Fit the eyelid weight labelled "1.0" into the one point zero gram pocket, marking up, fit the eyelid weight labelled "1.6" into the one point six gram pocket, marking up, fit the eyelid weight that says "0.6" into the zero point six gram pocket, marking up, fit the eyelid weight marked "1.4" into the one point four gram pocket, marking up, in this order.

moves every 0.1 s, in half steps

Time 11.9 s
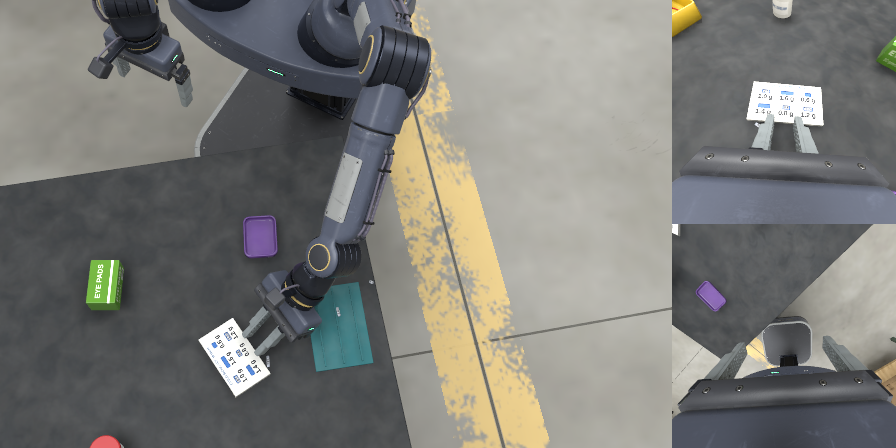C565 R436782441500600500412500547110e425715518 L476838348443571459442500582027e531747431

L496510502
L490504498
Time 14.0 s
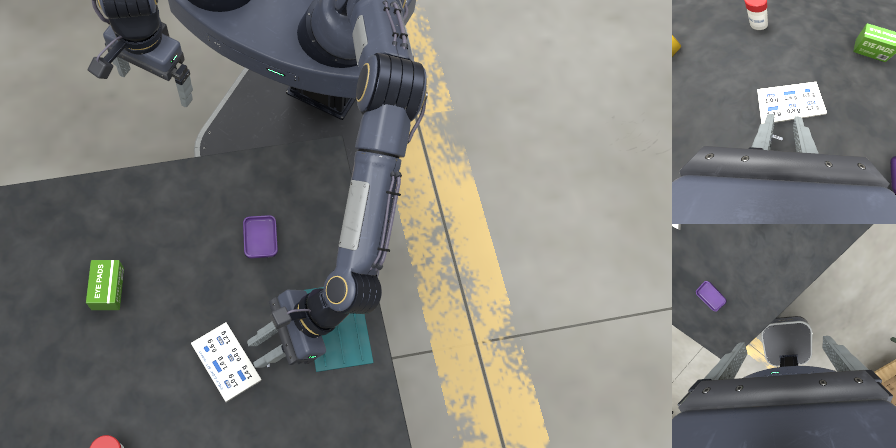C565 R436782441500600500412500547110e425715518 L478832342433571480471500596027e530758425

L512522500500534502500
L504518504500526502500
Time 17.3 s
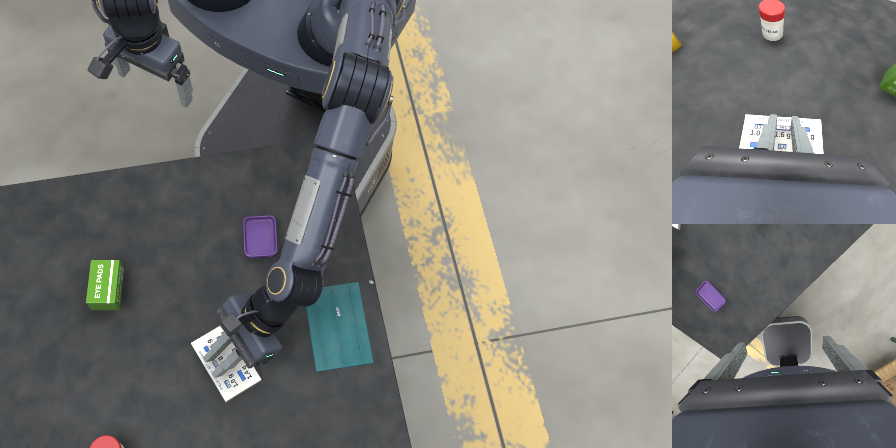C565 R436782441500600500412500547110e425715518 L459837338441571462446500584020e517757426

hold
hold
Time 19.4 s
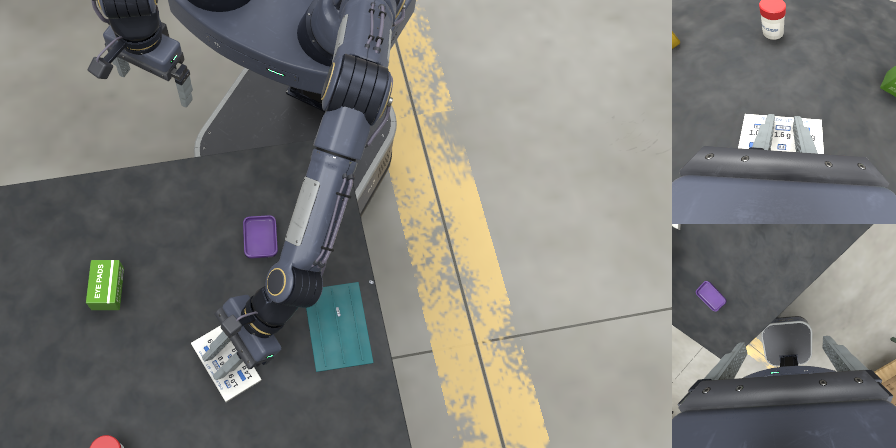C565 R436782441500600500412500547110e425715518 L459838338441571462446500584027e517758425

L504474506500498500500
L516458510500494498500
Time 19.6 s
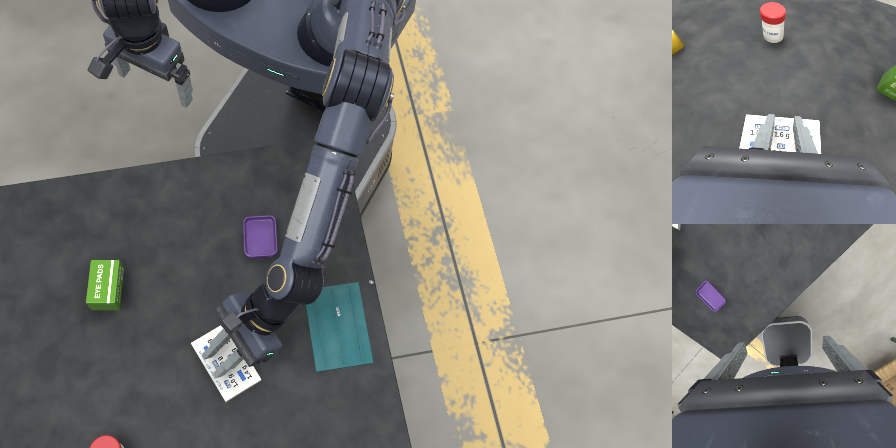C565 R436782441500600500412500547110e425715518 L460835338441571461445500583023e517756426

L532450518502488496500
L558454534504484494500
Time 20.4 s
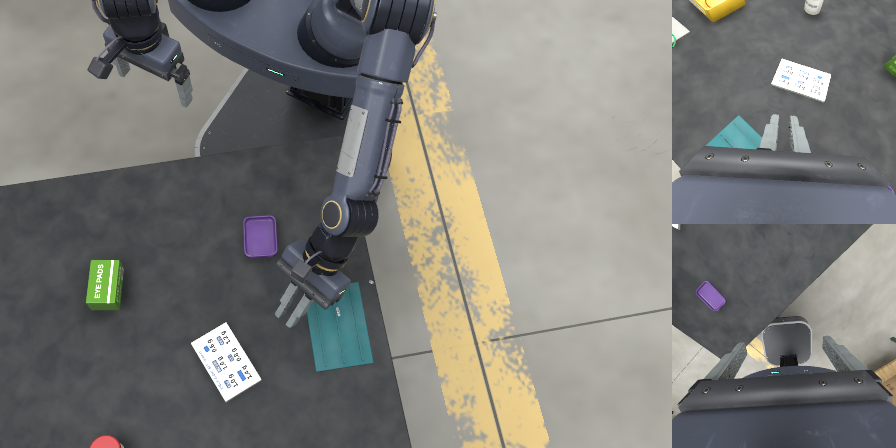C565 R436782441500600500412500547110e425715518 L492826357458577452425500566015e531732443

L596502560506480494500
L596506560508480494500
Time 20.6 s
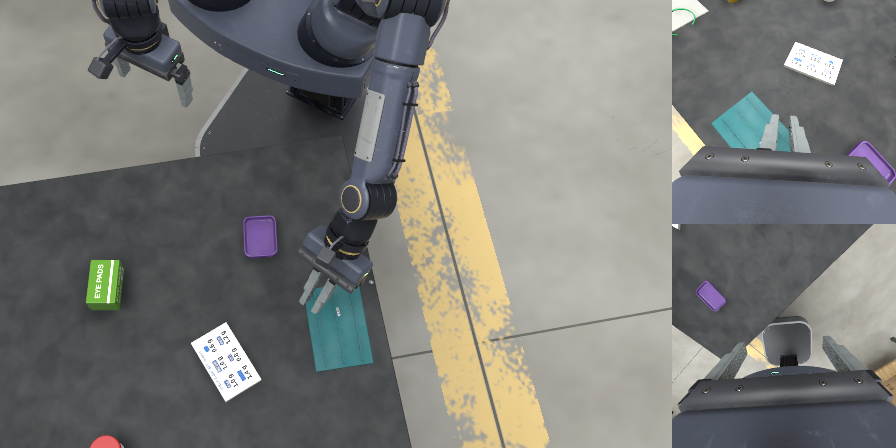C565 R436782441500600500412500547110e425715518 L502826363463579451420500560015e535728448

L594510558508480494500
L596518558508480496500
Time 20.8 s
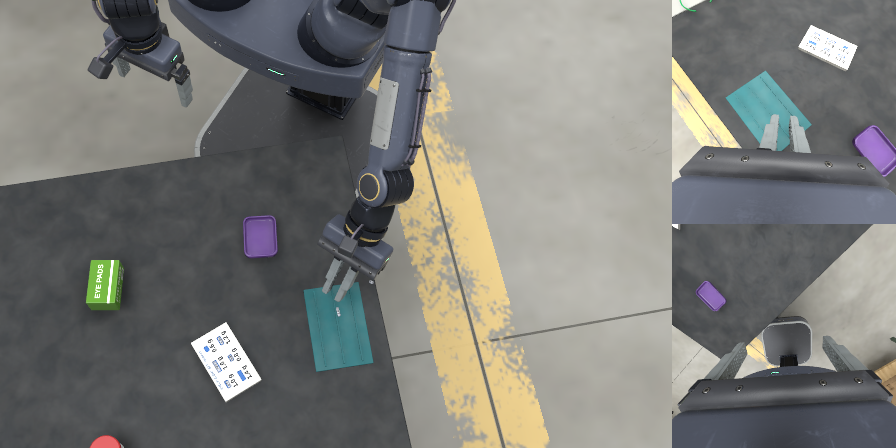C565 R436782441500600500412500547110e425715518 L512827369468581451416500555015e538725452

L590524554506480496500
L570534544506480496500
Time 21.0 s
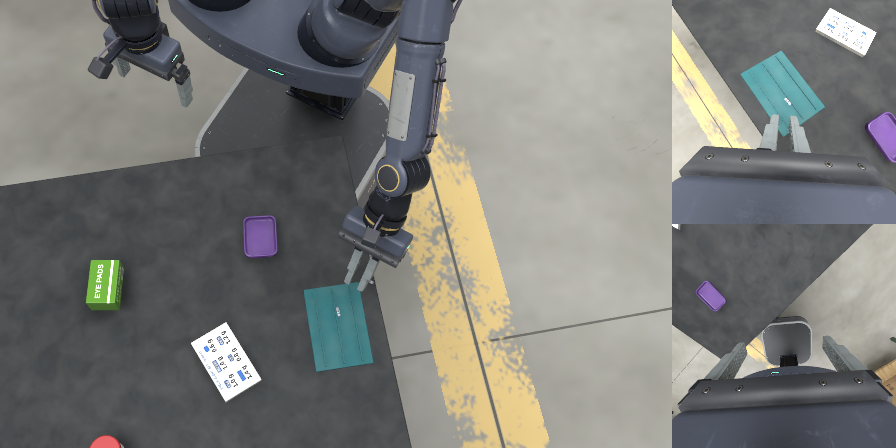C565 R436782441500600500412500547110e425715518 L521830374473582450412500548015e542724455

L546540530506480496500
L522536516506486496500
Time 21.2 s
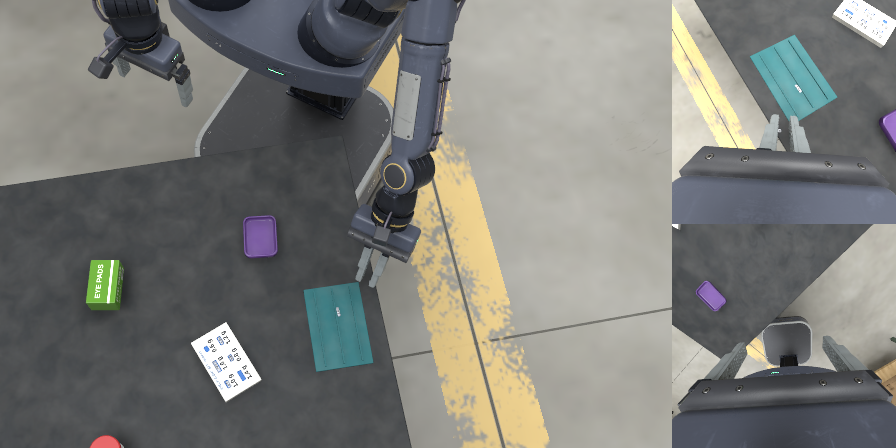C565 R436782441500600500412500547110e425715518 L525835376477584451409500542015e544724455

L510526508504490498500
L502512504
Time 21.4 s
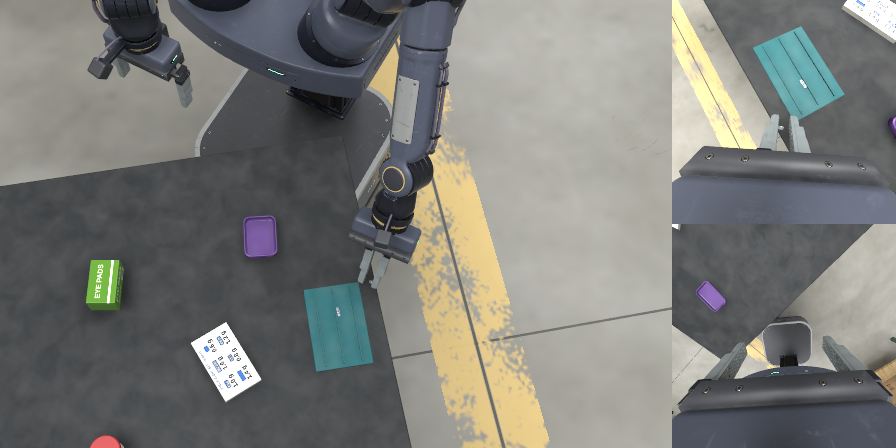C565 R436782441500600500412500547110e425715518 L526837377479585451408500540015e543725453

L502506504
hold
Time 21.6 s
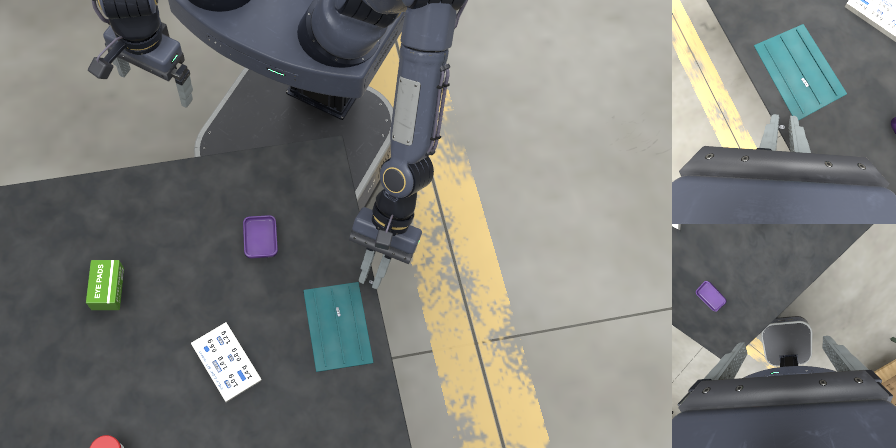C565 R436782441500600500412500547110e425715518 L526838377479585451408500539015e543726453

hold
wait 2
L498502500500502500500
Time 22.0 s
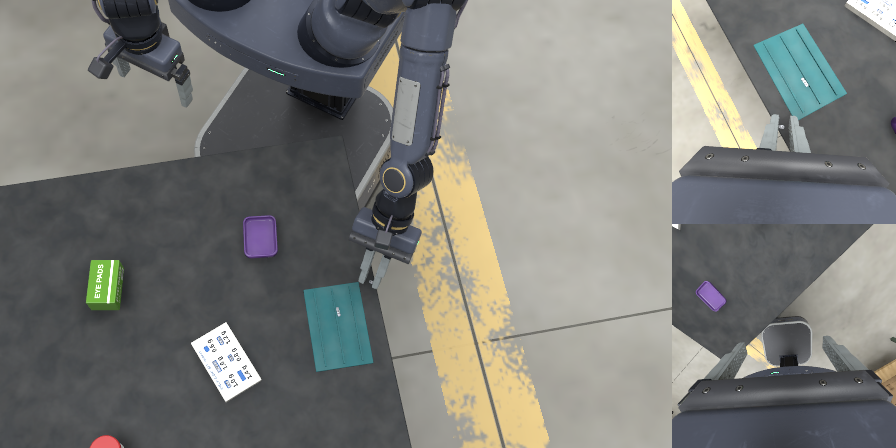C565 R436782441500600500412500547110e425715518 L526838377479585451408500540015e543726453

L498508500500504500500
L500510502
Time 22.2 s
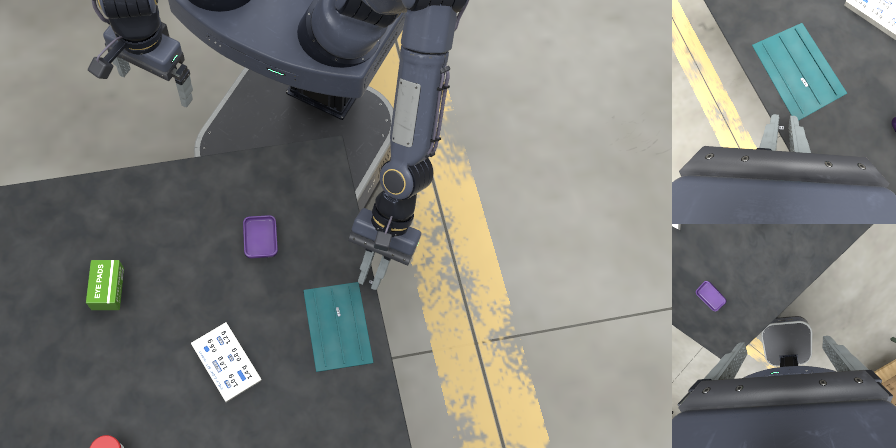C565 R436782441500600500412500547110e425715518 L526839376478585452409500541015e544726452

L500508502500502498500
L498504502
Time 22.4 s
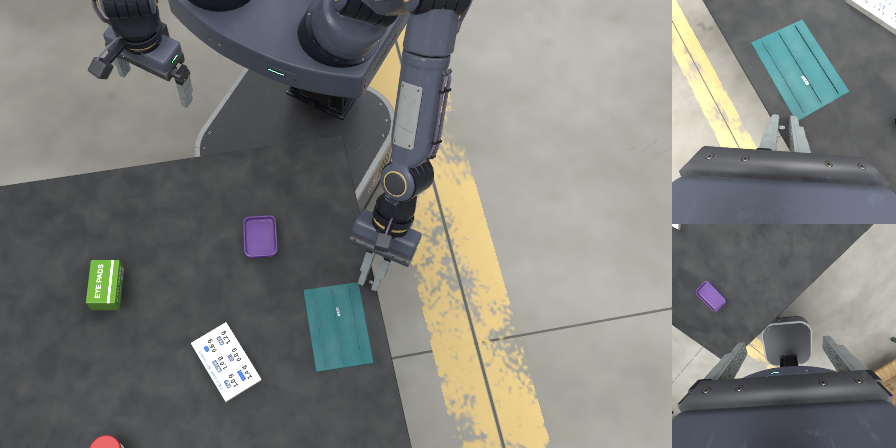C565 R436782441500600500412500547110e425715518 L526840376478585452409500542015e544727451

hold
L500500502
L500500502500500500493
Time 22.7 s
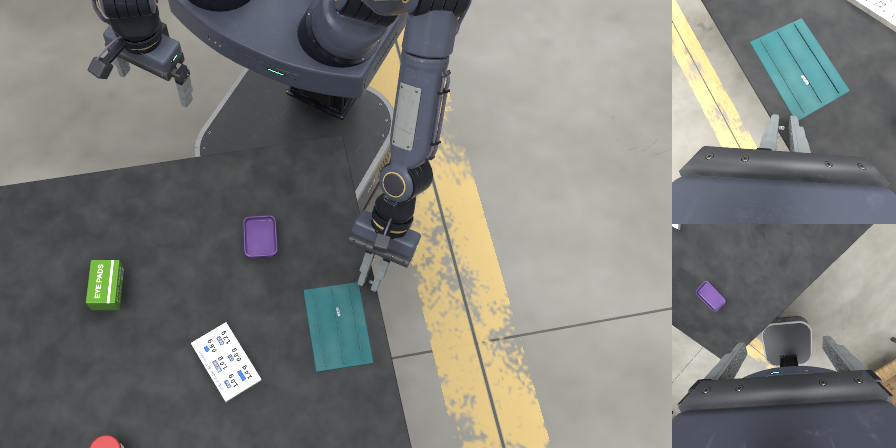C565 R436782441500600500412500547110e425715518 L526840376478585452409500542015e544727451

hold
hold
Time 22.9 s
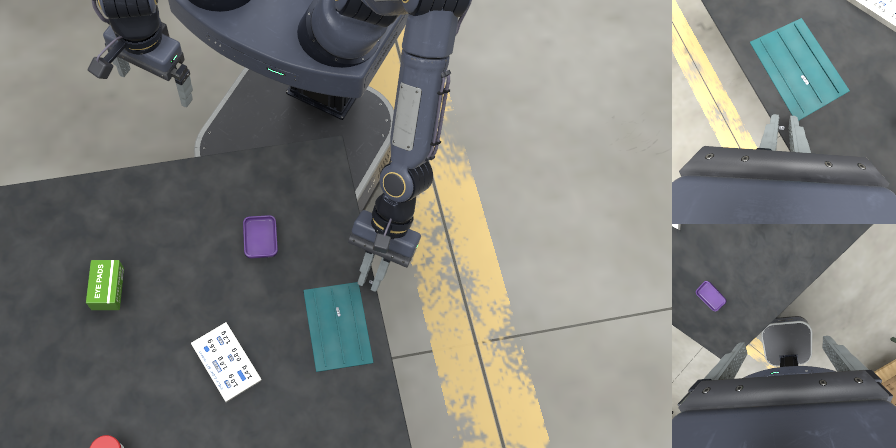C565 R436782441500600500412500547110e425715518 L526840376478585452409500542011e544727451

hold
hold
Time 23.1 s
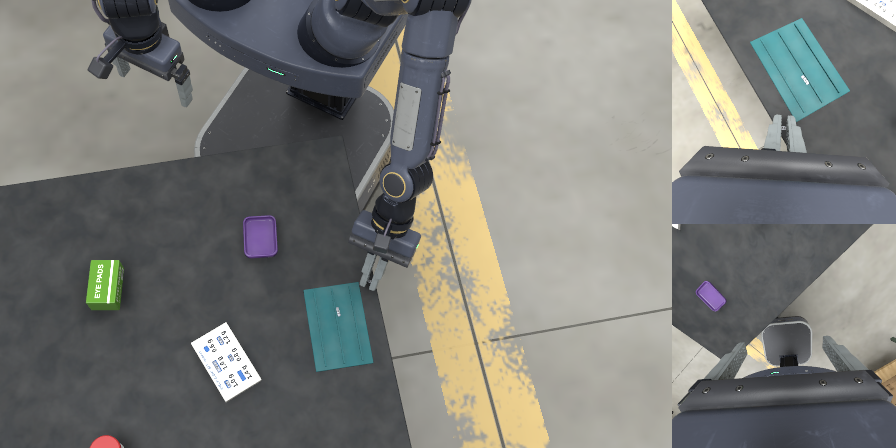C565 R436782441500600500412500547110e425715518 L526840376478585452409500542007e544727451

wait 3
L498488502
L496476502
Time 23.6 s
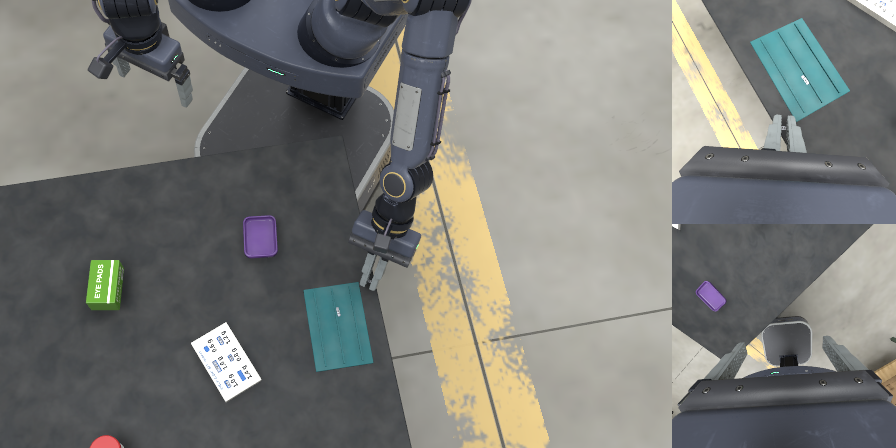C565 R436782441500600500412500547110e425715518 L526840376478585452409500542007e544727451

L482458496500506500500
L464450488500512500500
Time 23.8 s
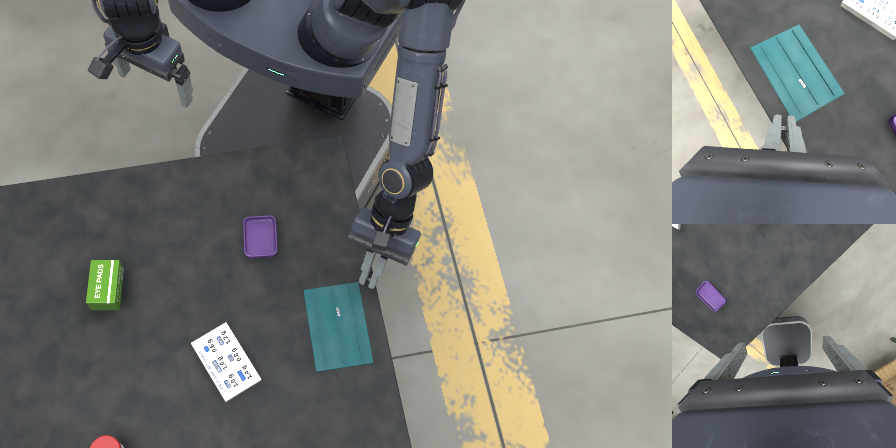C565 R436782441500600500412500547110e425715518 L524836376477585452410500543007e541725453

L436454474500516500500
L412464464500518500500
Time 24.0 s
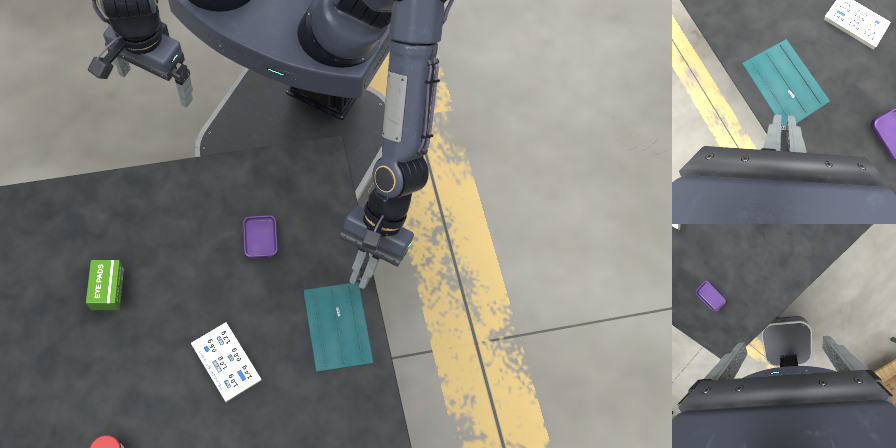C565 R436782441500600500412500547110e425715518 L519831373475585454412500548007e537723454

L398476458500520500500
L396482456498520500500
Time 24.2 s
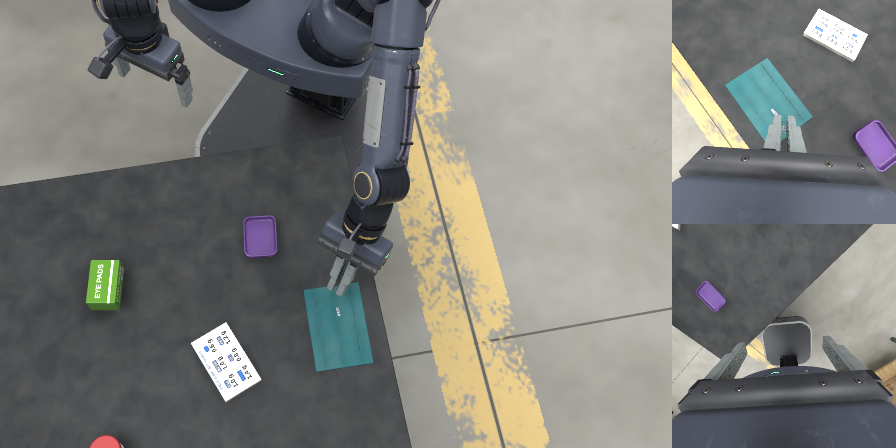C565 R436782441500600500412500547110e425715518 L508829369472585456416500554007e531724452

L398488456498518500500
L398492458500518500500
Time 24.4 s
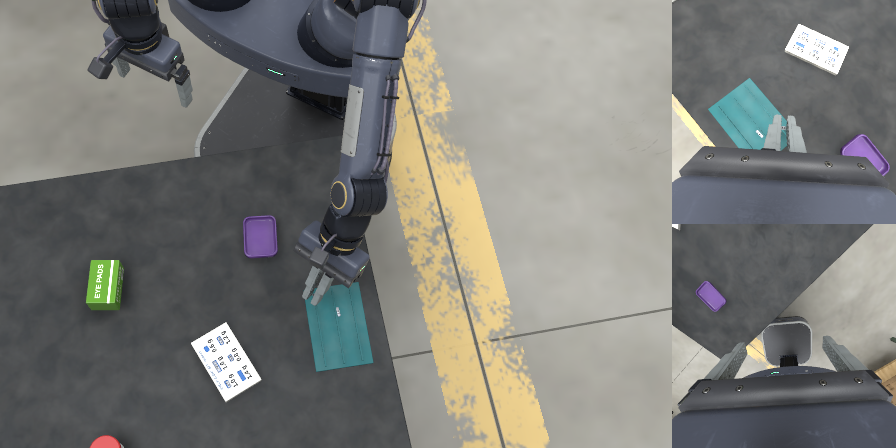C565 R436782441500600500412500547110e425715518 L498827364469585457420500560007e525727449

L396496458500520500500
L396498456498520502500
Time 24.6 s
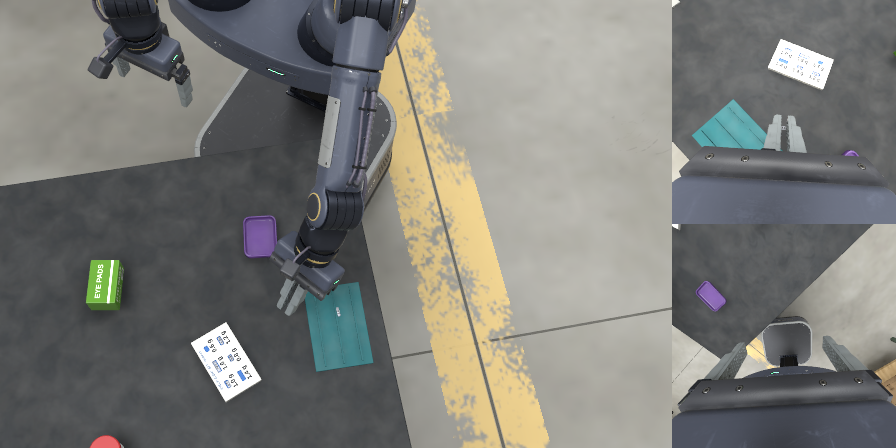C565 R436782441500600500412500547110e425715518 L487827360466585460424500565007e519730445

L400502458498520502500
L398504458500520500500
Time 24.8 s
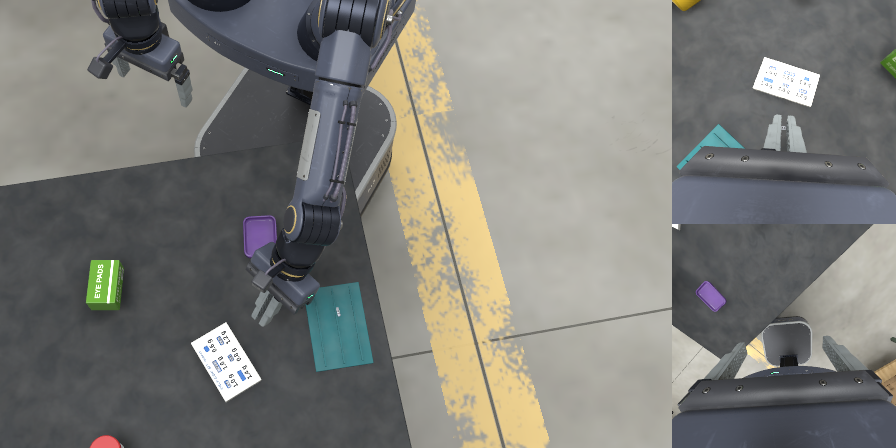C565 R436782441500600500412500547110e425715518 L477828355463585462429500570007e513735441

L398510458500518500500
L402518460498518500500
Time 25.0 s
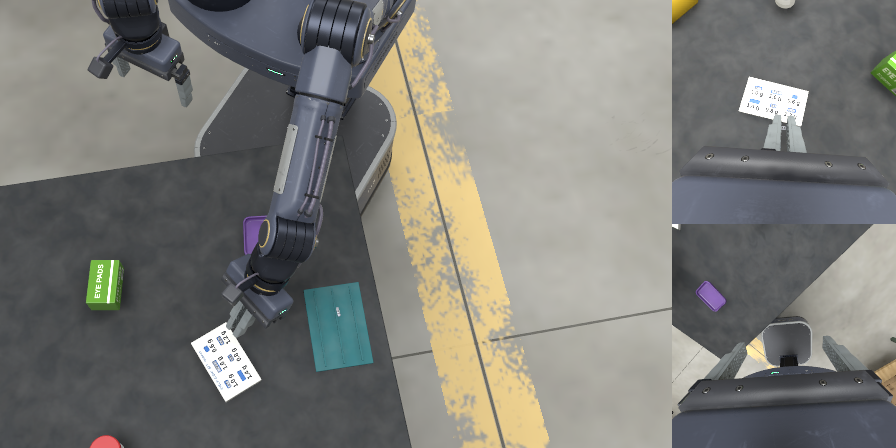C565 R436782441500600500412500547110e425715518 L466829350461585465434500575007e507741437

L424532470498518502500
L446540480500520502500
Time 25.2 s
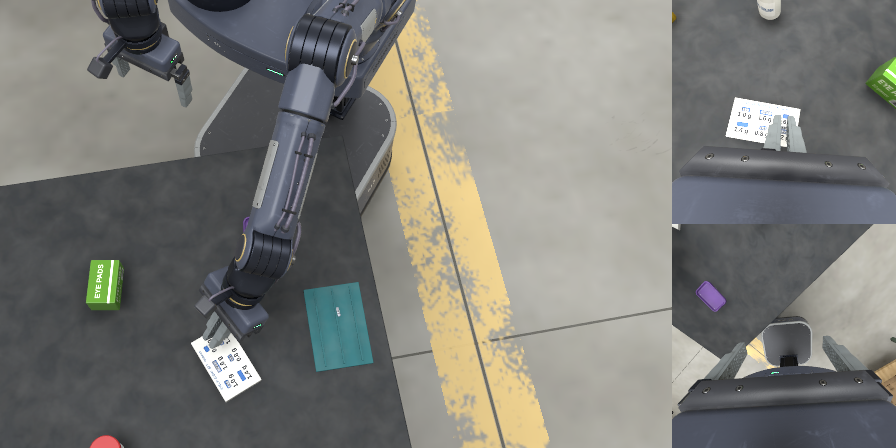C565 R435782441500600500412500547110e425715518 L457832347458585468439500579007e503748434

L476534490500514500500
L492522498498508500500
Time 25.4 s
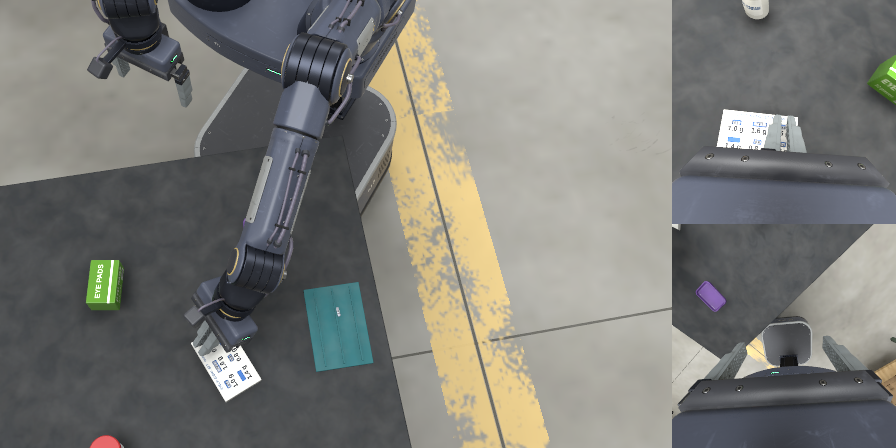C565 R436782441500600500412500547110e425714518 L454836345457585471444500583007e502753431

L500510502
L500504502
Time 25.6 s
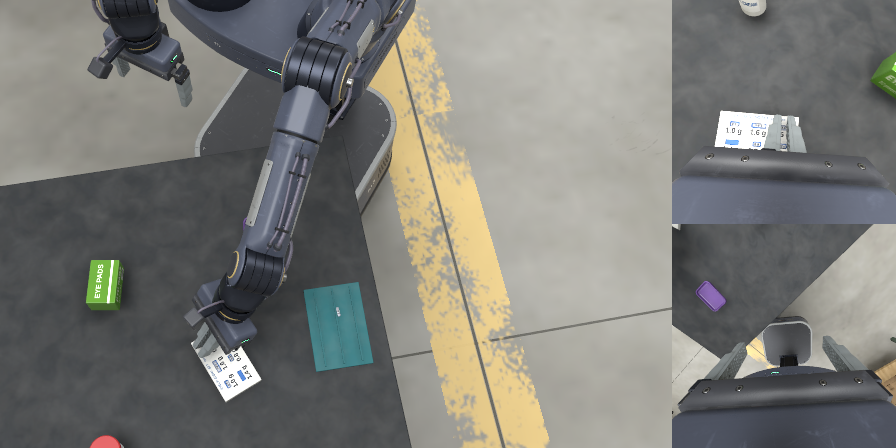C565 R436782441500600500412500547110e425714518 L454838345456585471445500584007e502754430

hold
hold
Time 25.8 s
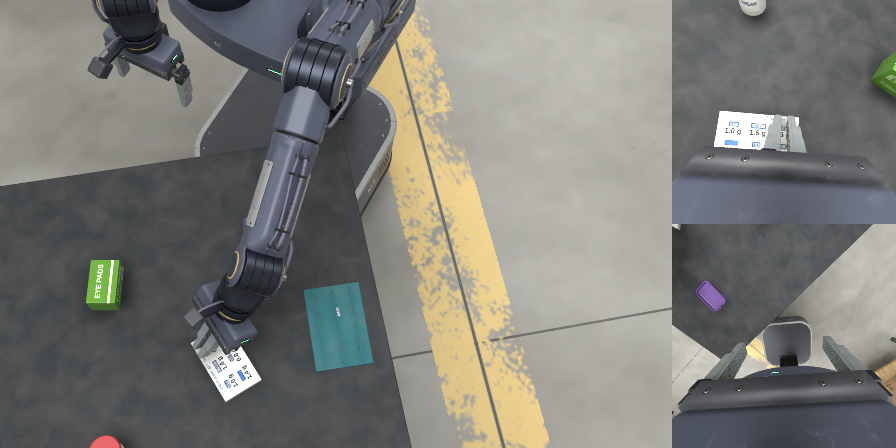C565 R436782441500600500412500547110e425714518 L454838345456585471445500583007e502754430

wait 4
L502498500500498500500
hold
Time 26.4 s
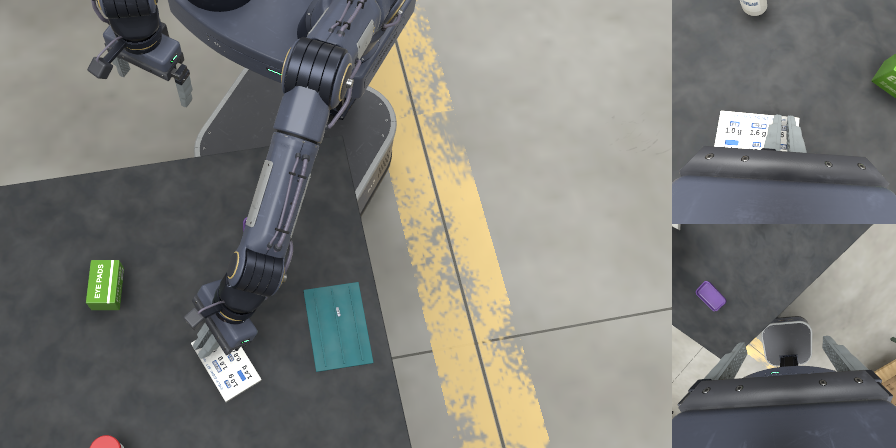C565 R436782441500600500412500547110e425715518 L454838345456585470444500583007e502754430

L500498502
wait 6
L500498502500500500507
hold
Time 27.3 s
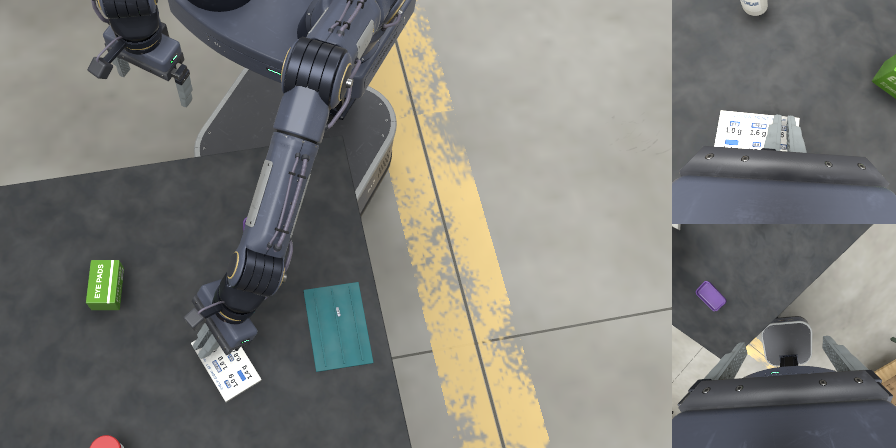C565 R436782441500600500412500547110e425715518 L454838345456585470444500583007e502754430

hold
hold
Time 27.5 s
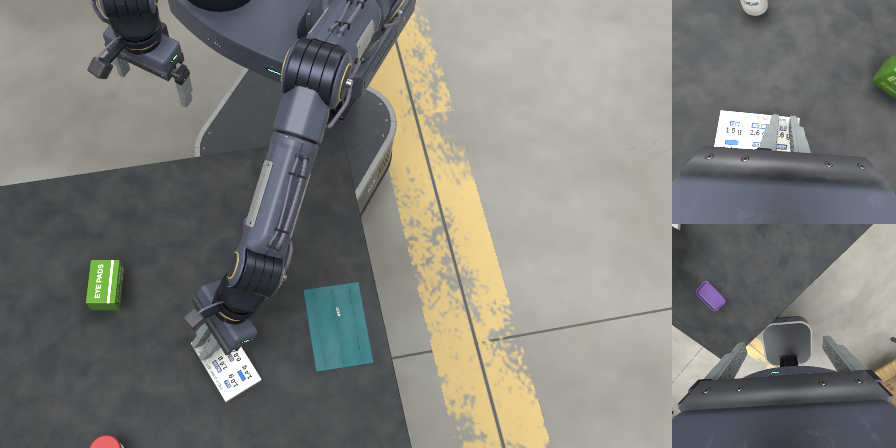C565 R436782441500600500412500547110e425715518 L454838345456585470444500583014e502754430

hold
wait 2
L502488502500500500505
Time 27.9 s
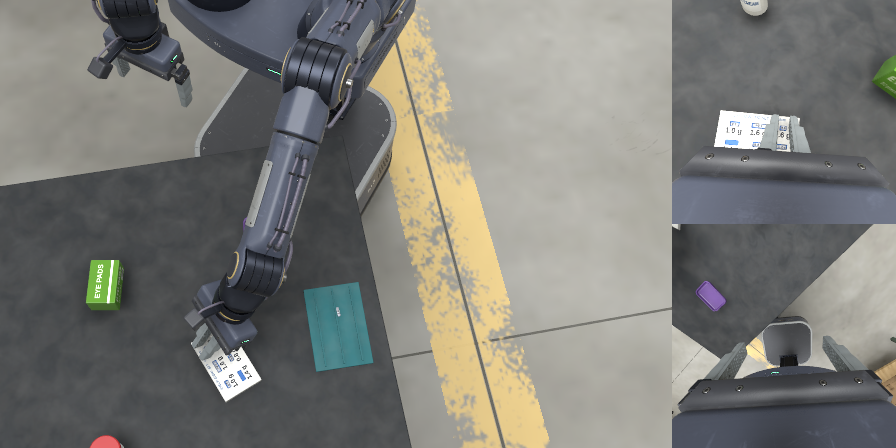C565 R436782441500600500412500547110e425715518 L454838345456585470444500583014e502754430

L504474504
L514456506496504504500
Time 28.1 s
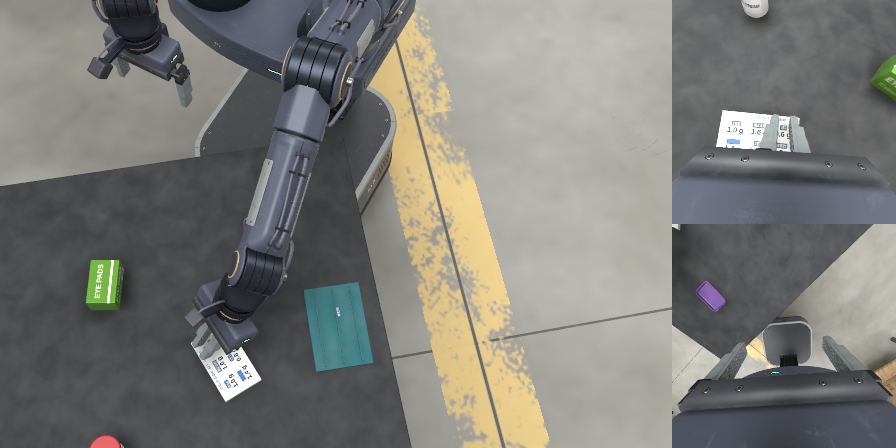C565 R436782441500600500412500547110e425715518 L454836345456585470444500583014e502753431

L528448512494510508500
L556454520494514510500
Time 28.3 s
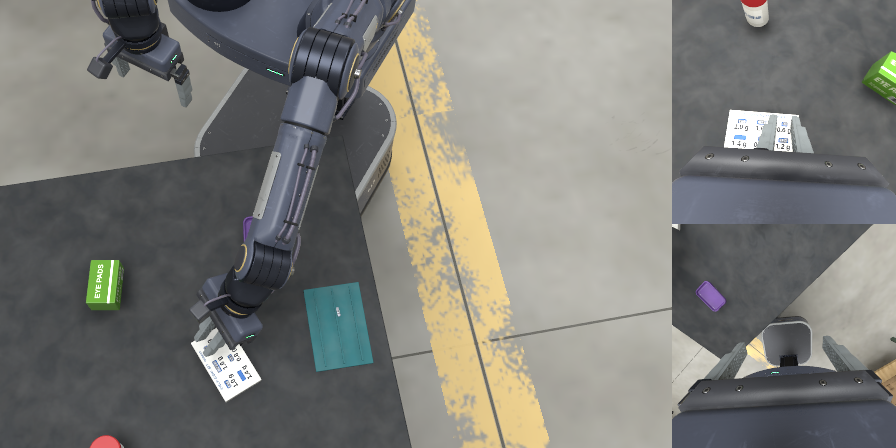C565 R436782441500600500412500547110e425714518 L457831346453583470447501585019e506749432

L580464528494516512500
L594478532494518514500e608470508
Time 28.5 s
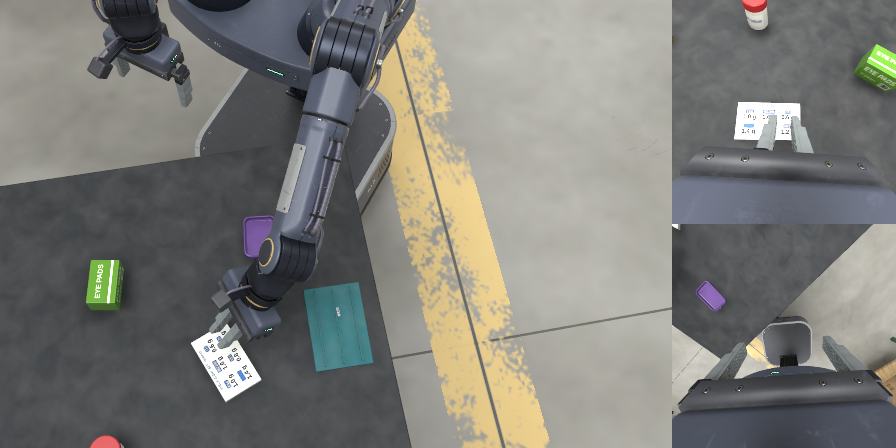C565 R436782441500600500412500547110e425714518 L465827349448580471452500587019e515744433

L600486534492518514500
L602494534494518514500
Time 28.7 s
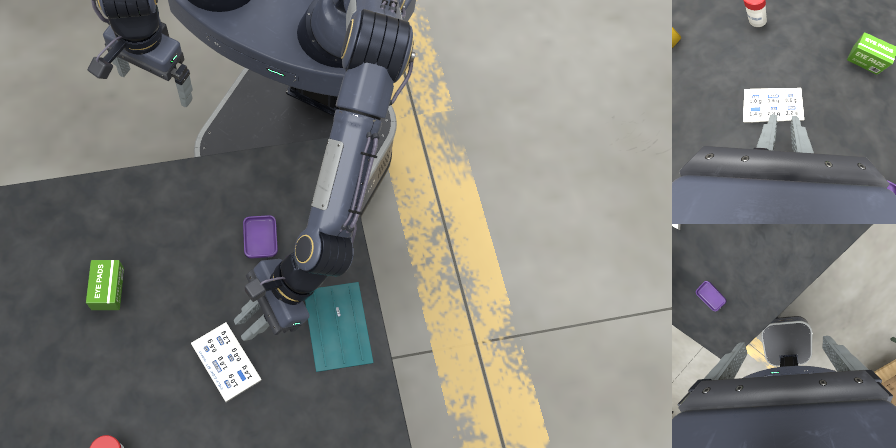C565 R436782441500600500412500547110e425715518 L475826352442577472457501590019e527742434

L598498534494518514500
L596502534496518514500
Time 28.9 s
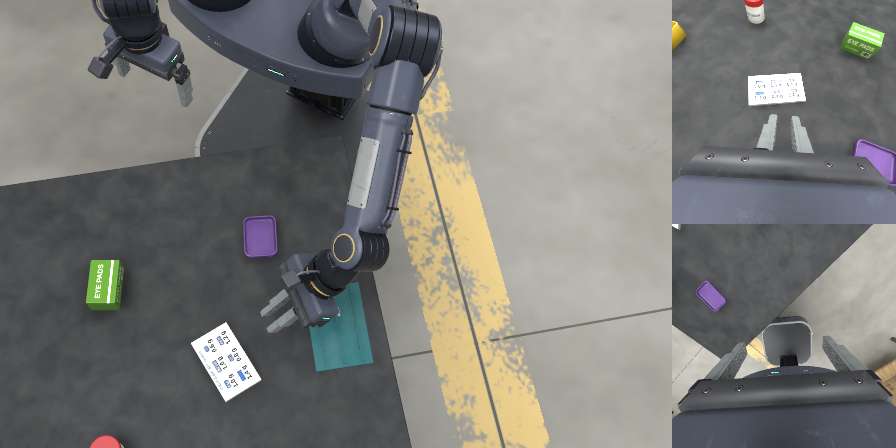C565 R436782441500600500412500547110e425715518 L485826355437573474463501593019e536741436

L596506534496518514500
L596514534496518516500
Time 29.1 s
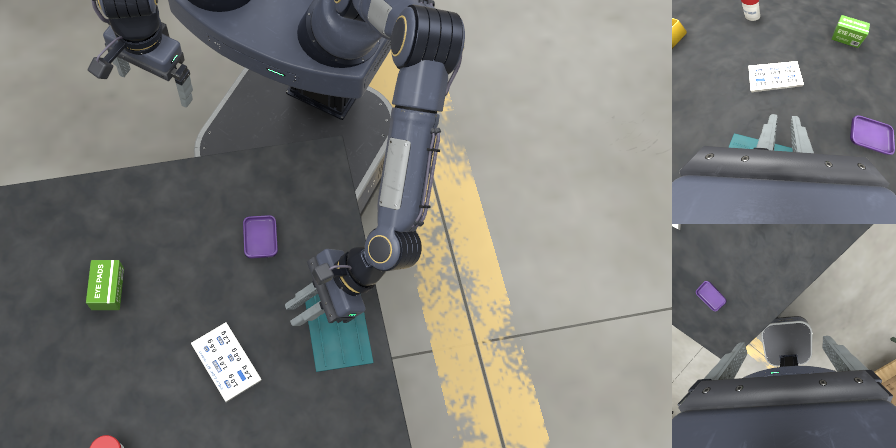C565 R436782441500600500412500547110e425715518 L495826358432570477469500595019e544742437

L592522534496518516500
L568532528496516516500
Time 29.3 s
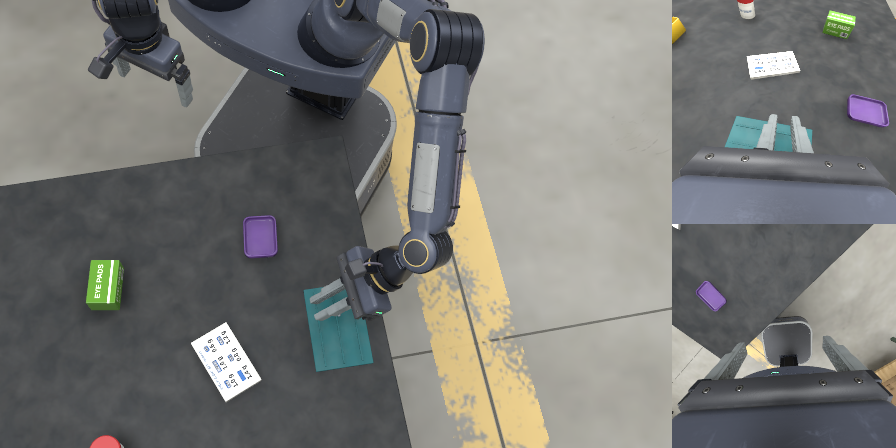C565 R436782441500600500412500547110e425715518 L505828361427565481475500597019e551744437

L544540520496516514500
L518536512498512510500
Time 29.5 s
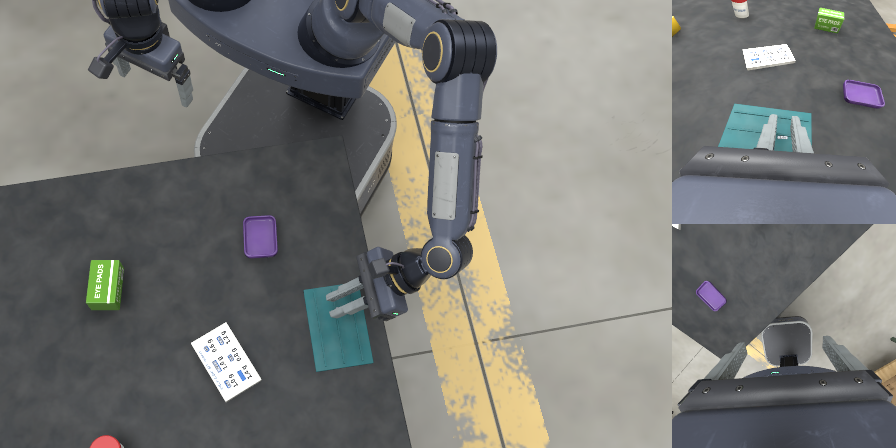C565 R436782441500600500412500547110e425715518 L510832363423561484480500598019e555749436

L506524506500508506500
L500510502
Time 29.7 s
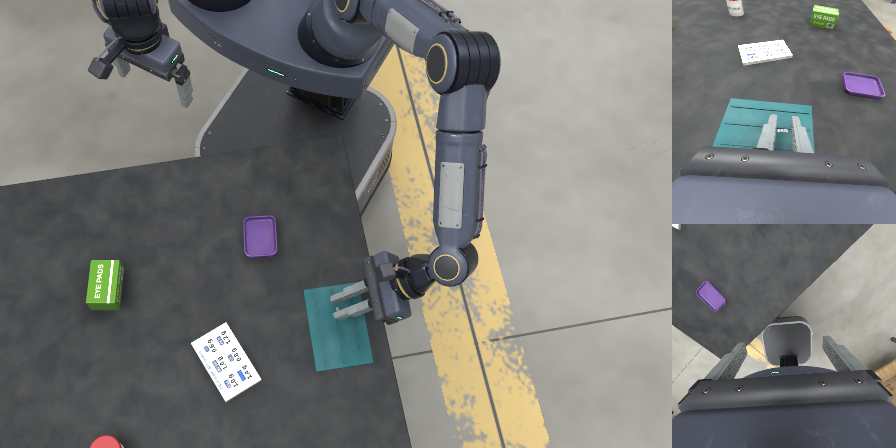C565 R436782441500600500412500547110e425715518 L511835364420559486483500599019e557752434

L500504502
hold
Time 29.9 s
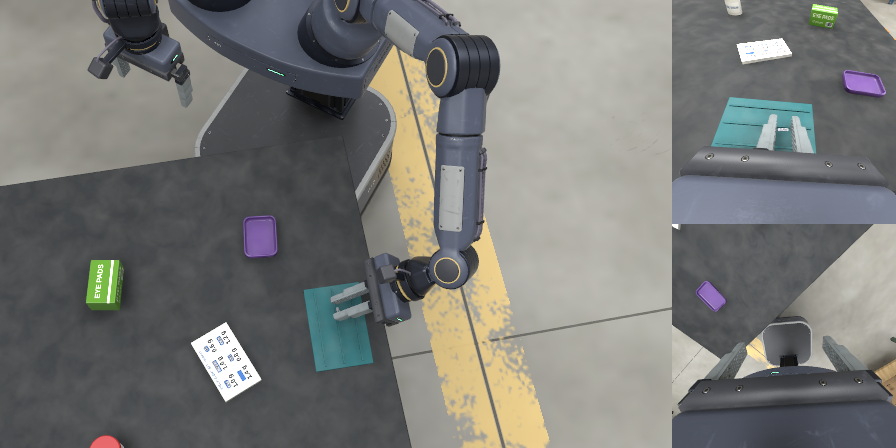C565 R436782441500600500412500547110e425715518 L511836364420559487484500599019e557753434

hold
hold
L500504502
